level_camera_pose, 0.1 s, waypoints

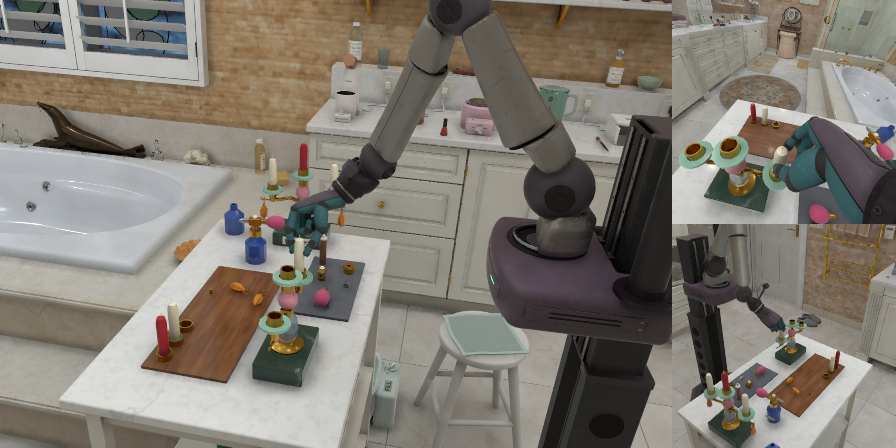R -46 567 1044, -18 88 -45, -95 -3 32, 5, tips 16 34 124, 16 63 126, 6 45 63, -10 43 56, -22 42 51. Base. Camera 1602, 2 44 90, 100 -4 0
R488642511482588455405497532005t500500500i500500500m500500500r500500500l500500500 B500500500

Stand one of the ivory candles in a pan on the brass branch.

R488641511483588455405498532000t504540478i510454472
